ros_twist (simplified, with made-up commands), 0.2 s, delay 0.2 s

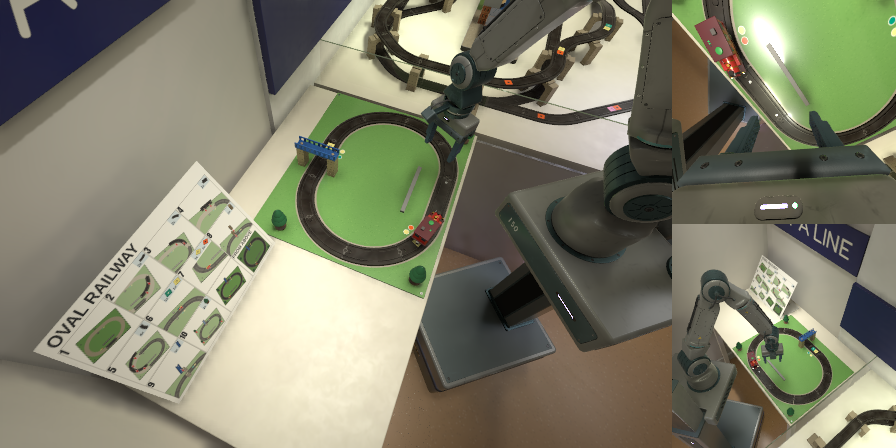R 248 -312 981, 0 0 -100, 35 -94 0, 70. Base. Camera 686 192 1617, -16 -48 -86, -96 28 2

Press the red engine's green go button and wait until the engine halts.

finished: true
